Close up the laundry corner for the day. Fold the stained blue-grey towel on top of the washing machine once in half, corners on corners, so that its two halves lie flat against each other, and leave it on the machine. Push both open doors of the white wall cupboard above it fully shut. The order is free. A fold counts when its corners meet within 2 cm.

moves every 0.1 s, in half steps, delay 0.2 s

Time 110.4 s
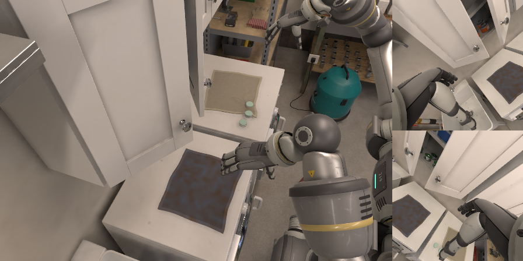C551 R559644449500600500407500536081t513490603i518589604m503590605r489590602l476588586e640648464 L518644337500600500593500465081t513510603i518411604m503411605r489410602l476412586e554640261

hold
R498500501502498504500t500503501i500497501m500496500r500496500l500497501 L498500501502502505500t500497501i500503501m500504500r500504500l500503501
R494502501503496512500t500507501i500493501m500493500r500493500l500495503 L495502502508504512500t500493501i500507501m500507500r500507500l500505503
R481504502505494522500t500510501i500490501m500490500r500490500l500493504 L483504510510508517500t500490501i500510501m500510500r500510500l500507504
R465506505506494528500t500511500i500490500m500490500r500490500 L470506520513510525500t500489500i500510500m500510500r500510500l500506503
R450510505508492532500t500510500i500490500m500489500r500490500l501494503 L456510529517512527500t500490500i500510500m500511500r500511500l500506503
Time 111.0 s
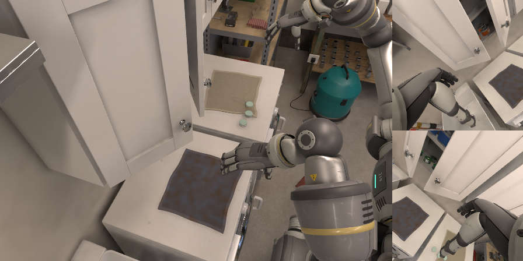C551 R557644449491600502406491533073t513497605i518581606m503582605r490582602l476583588e641650466 L517644338493600505592509462073t513503605i518419606m503418605r490417602l476417588e553642259

R437514507509490533500t500510500i500490500m500489500r500490500l501493502 L446512536518512529500t500490500i500510500m500511500r500511500l500507502
R428512506507490534500t500511500i500490500m500489500r500489500l500490502 L437512540518512529500t500489500i500510500m500511500r500511500l500509502
R424514506506490532500t500502500i500501500m500499500r500494500l500493500 L435514545518512529500t500498500i500499500m500501500r500505500l500508500e484524503
R419514506509492533500t500510499i500496499m500498499r500495500l499494499 L432514549518512529500t500490499i500504499m500502499r500505500l500506499
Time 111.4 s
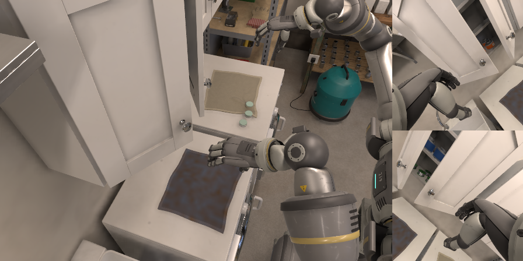C551 R546646451470595507409470527050t513508605i518570606m503570605r490571602l477574592e642654468 L507646345475595517585530457050t513492605i518430606m503430605r490430602l477426592e551647258

R416514503509492533500t500500499i500497500m500498500r500499500l500504499e477514504 L432514553516512530500t499500500i500503500m500502500r500501500l500496499
R412514500507490534500t500503500i500495500m500495500r500497500l500504499e472512502 L429514557518512529500t500497500i500505500m500505500r500503500l500496499
R411516499507490534500t500499500i500499500m500498500l500499499 L431514560519512531500i500501500m500502500l500502499
R409516493509492533500t501513498i500494499m500498499l500494499 L432514564519510531500t501486498i500506499m500502500l500507499
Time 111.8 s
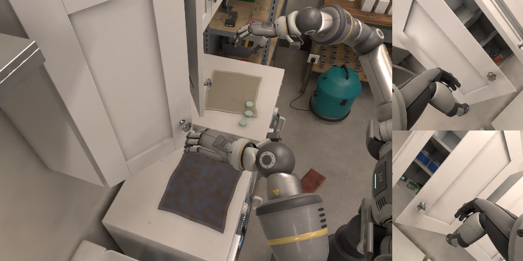C551 R527648452448585509417447518039t513514604i518565605m503566605r490565602l477571592e637658469 L491648356457585531572553455039t512486604i518435605m503434605r490435602l477429592e547652260

R409512489509492533500t500501500i500498500m500499500l500501500 L438512570518510529500t500499500i500502500l500499500
R417508481505494526500t500503500i500497500m500498500l500499500 L448508570513508525500t500494499i500504500m500503500l499500500
R428504478504498518500t499496501i500501500l500497500 L461504564509502516500t500505500i500499500m500501500l500502500
R436500476502504510500i500501500 L468500561506496508500t500504500e480500562
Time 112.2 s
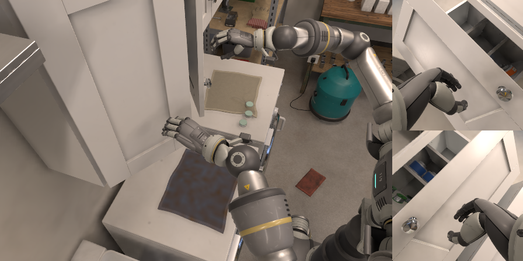C551 R507651450428569509431428510031t513519604i518562605m503564605r490563602l477569592e627662468 L477651371444569545555572458030t513480604i518438605m504436605r490437602l477432592e540659268

R439500477502510504500 L467498559502492504500t500504501i500498500e484494567
R437500483501512502500t500499500 L464498556501490502500e486496570
R432500487500512500500 L459502554500488500500
R431502494500512500500 L454502549500488500500
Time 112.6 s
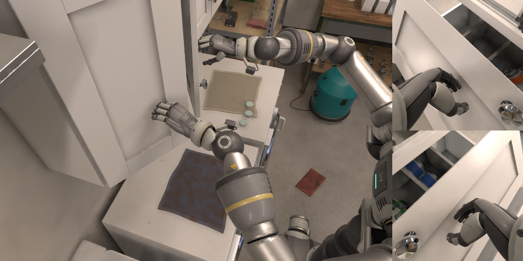C551 R493651445425565513436424511033t512517604i517561605m503563605r490563602l477565592e614663464 L469650384438564545552576462033t513484604i517439605m504437605r490437602l477435592e535660281

R435500497500512500500 L454500548500488500500
R441498501500510500500 L455500540500490500500
R444498503500508500500 L459500534501492502500
R454502506501508502500 L463500526501492502500
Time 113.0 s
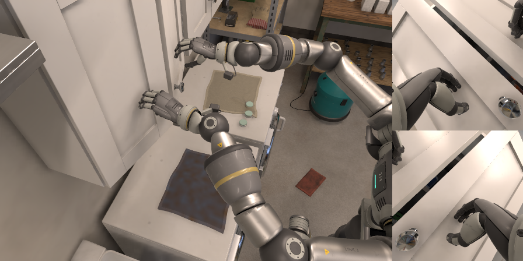C551 R477651444426565520438424517033t512516604i518562605m503562605r490563602l477564592e597661453 L458651396435565539556576467034t513484605i518438605m504437605r490437602l477435592e533660301

R463502506501506502500 L471500518500492500500e507494543
R472498506500506500500 L477500513
R478498505 L481496511500496500500
R482498504500504500500 L482500508
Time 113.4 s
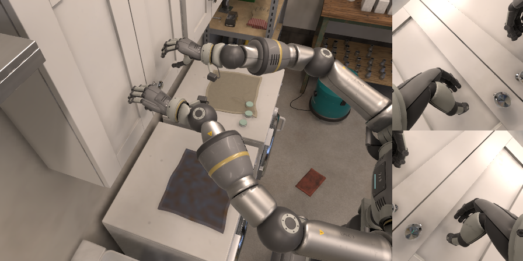C551 R469651445427564523439424520033t512516604i518562605m503562605r490563602l477564592e591661448 L452651400433565536557576469034t513484605i518438605m504437605r490437602l477435592e533660309

R483500506 L484500507500498500500
R489500505 L489500505
Rm500503501 L491504504
R493504503 L492504502500500500500m500496501
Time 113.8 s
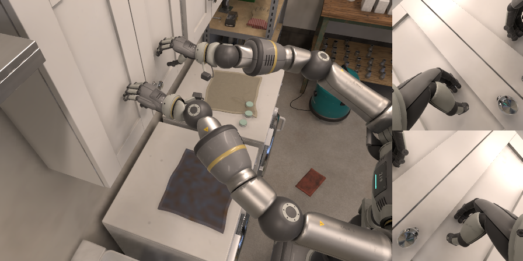C551 R466650446428564525439424521032t512516604i518562605m503560604r490563602l477564592e587661443 L449650401432564535557576470032t513484605i518438605m504440604r490437602l477435592e534660315

Rm500505502 L492506502m500494502
Rm500506502
R508508498 L507508497m499493502r500498500
R531510490m500507501 L529510487m499492502
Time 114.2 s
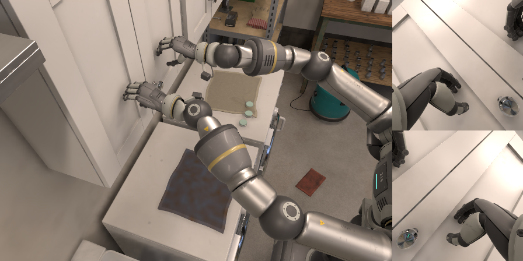C551 R466650446427564525439423521032t512516604i518562605m503559605r490563602l477564592e586661443 L449650402431564535557577471032t513484605i518438605m504441605r490438602l477435592e534660316

R558518482500500496500m500503500 L555518475498500495500m500497500
R581524476498500490500m500499499 L576524465496498491500m500501499r500501500e495492427
R589538477493500485500m500497499 L582538463493498485500m500503499r500501500e499492430
R582554482492500482500 L576554465492498482500e500502436
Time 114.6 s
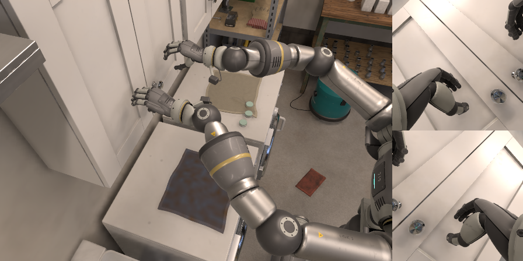C551 R477654443430567525437426522035t512516604i518562605m503565605r490563602l477564592e595662452 L459654397434567534560574470035t513484605i518438605m503435606r490436602l477435592e533660304

R576566487493500479500m500499500e555504539 L568566467491498480500e499506445
R572570489493500479500 L563570465491498480500e502506451
R559558490494500483500 L561572465491498480500
R539540493497500488500 L558576469491498480500
